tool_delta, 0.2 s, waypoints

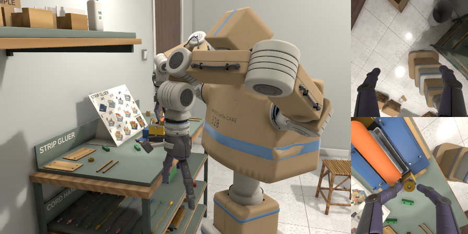R -76 406 1567, 0 100 0, 58 0 -81, 31, tips 0 -24 146, 0 24 146. L 1 359 700, 0 100 0, -42 0 91, 126, tips 0 75 146, 0 -74 147. Base. Camera 1354, 0 24 97, 100 1 0

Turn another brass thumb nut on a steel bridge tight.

R501500500500500442501t500500500i500500500 L500500500 B500500500
